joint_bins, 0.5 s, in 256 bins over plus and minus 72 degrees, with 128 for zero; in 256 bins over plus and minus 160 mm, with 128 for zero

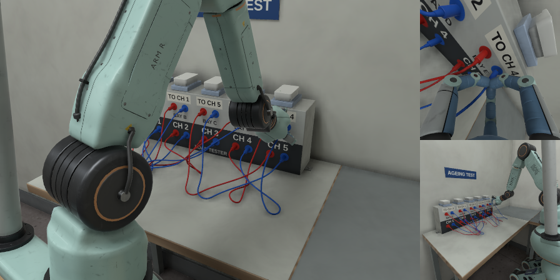R joints 6 19 132 -17 -40 68, 537 -11 148, 85 10 -52, 35 -84 42, 0, tips 0 -8 133, 5 4 131, -8 7 134. Torso joints 218. Base. Camera -275 -399 546, 71 56 -43, 61 -79 -3

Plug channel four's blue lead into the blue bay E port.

130 141 131 130 90 121 16 128 128 128 128 128 128 128 128 128 128 128 128 128
